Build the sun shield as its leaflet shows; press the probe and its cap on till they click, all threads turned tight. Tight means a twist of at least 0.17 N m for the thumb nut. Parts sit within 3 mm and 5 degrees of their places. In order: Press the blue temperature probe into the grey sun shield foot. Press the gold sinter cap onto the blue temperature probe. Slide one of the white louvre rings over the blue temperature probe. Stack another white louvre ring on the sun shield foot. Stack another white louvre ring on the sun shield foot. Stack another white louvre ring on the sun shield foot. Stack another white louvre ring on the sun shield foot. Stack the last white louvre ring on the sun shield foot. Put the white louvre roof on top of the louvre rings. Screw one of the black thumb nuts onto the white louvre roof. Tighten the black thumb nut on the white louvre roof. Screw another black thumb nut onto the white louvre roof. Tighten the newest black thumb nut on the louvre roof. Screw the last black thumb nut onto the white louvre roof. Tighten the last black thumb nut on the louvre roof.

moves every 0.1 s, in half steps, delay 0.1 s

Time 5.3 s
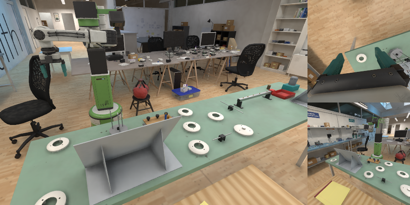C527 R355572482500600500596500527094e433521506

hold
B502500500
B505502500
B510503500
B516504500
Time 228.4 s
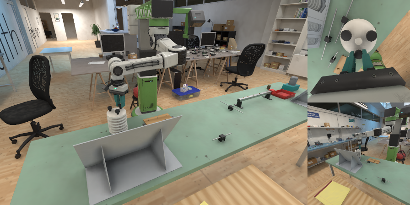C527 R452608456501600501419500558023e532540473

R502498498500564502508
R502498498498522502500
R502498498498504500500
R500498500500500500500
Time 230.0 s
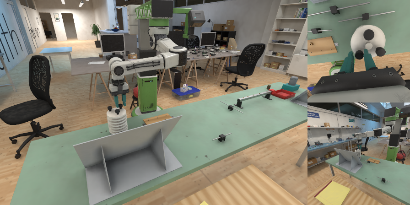C527 R452608456499600501422500437031e533543474

R500500500500388500500
R500498500502390500500
R500500500502390500500e502508502
R500500500500388498500
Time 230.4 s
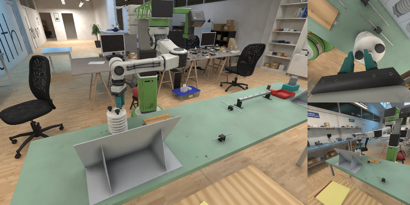C527 R452608456499600501495501400031e533545474

R500498500500388498500e498506500
R498500500500388500500
R500500500500388500500e502508502
R500500500500390500500
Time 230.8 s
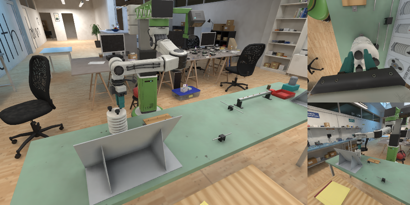C527 R452608456499600500571500430031e533546474

R500498500500390500500
R500500502500388500500e498514502
R500500500500388500500
R500498500500388500500e498512502
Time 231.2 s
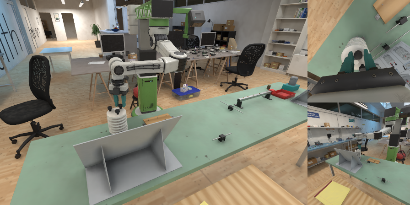C527 R452608456500600499600500506031e533550475

R500500502500390500500
R500500500500390500500e498514502
R500500500500388500500
R500498500500388500500e496516502
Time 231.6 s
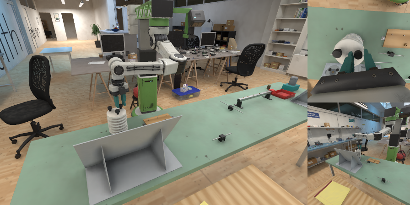C527 R452608456500600499563500578031e532553475

R500498502500388500500
R500500500500396500469
R500500500500436500500e498510502
R500498500500478500500
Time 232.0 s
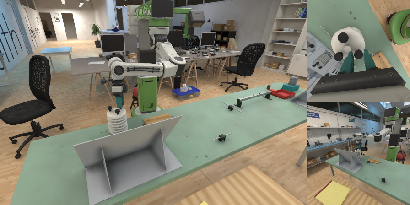C527 R452608456500600500490500600031e532557476

hold
R500500502500500500500
R500500500
hold
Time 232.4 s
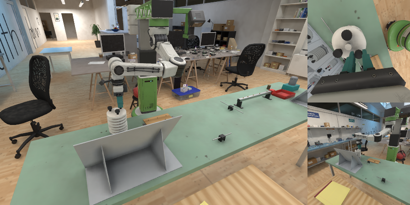C527 R452608456501600500486500599023e532556476

hold
R500500500500546500500
R500500500500594500500e502482496
R500500500500610500500
R500500500500610500500e504478496
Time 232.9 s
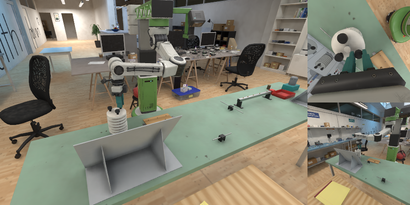C527 R452608456501600500530500595023e532554476

R500500502500612500500
R500500502500612500500
R500500502500612500500e504484498
R500500504500612500500
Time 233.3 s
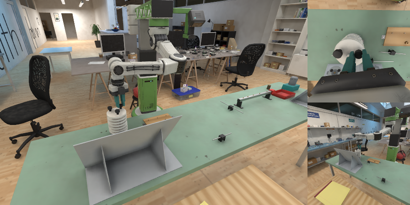C527 R452608455500600500591500541023e532550475

R500500504500612500500e504482498
R502500504500612500500
R502500504500612500500
R502500504502610500500e506488499
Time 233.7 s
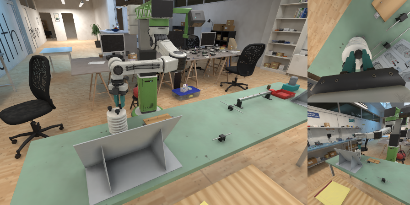C527 R452608455500600499592500460023e533547474

R504500504502610500500
R504500504500612500500e506484499
R504500504500612500500
R504500502502612498500
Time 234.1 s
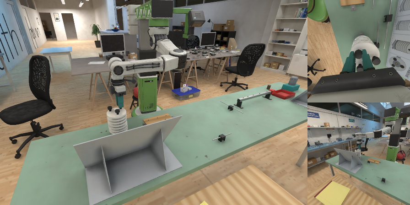C527 R452608456498600500532500405023e533544474

R506500501500612498500e498492498
R506500501500610498500
R506500501500610498500e498490498
R506500499500612498500
